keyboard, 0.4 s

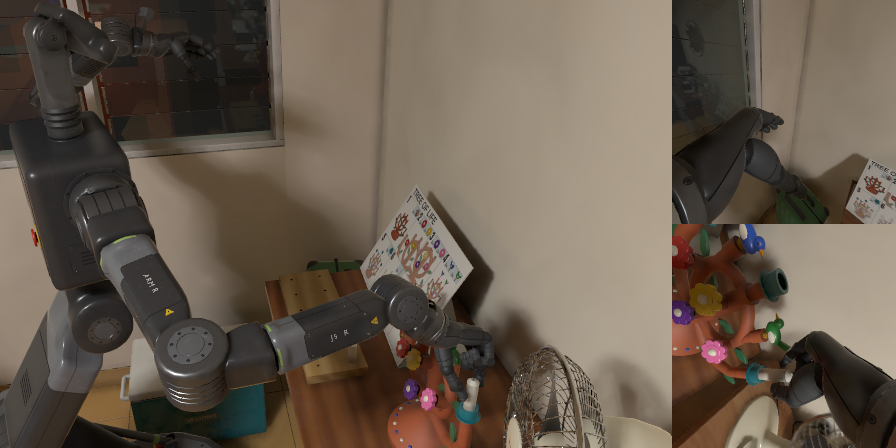R 230 712 728, 32 88 -35, 75 -1 66, 18, tips 15 23 124, 16 68 126, 7 44 64, -10 42 58, -22 41 52. L -329 395 1534, 75 66 0, -28 32 -91, 96, tips 15 12 123, 21 -106 124, 4 -106 125, -13 -107 122, -28 -104 102. Base. Camera 971, 0 49 87, 100 -1 0

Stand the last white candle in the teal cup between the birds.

R> a2 r22 w1 z6 thumb 0 -1 0 index 0 1 0 middle -1 0 6 ring 0 -1 4 little 0 0 4
